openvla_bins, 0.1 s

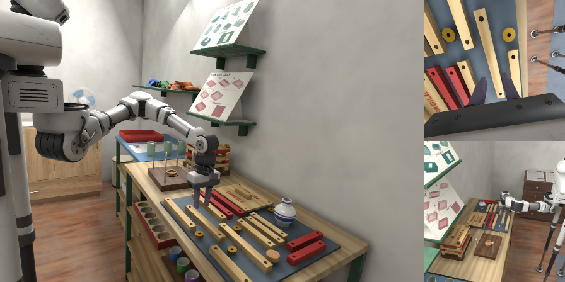R -37 227 856, -9 97 22, -82 5 -57, 34. Base. Camera 490, 9 -97 -21

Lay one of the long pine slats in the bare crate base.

128 131 129 128 128 128 78 128 128 128
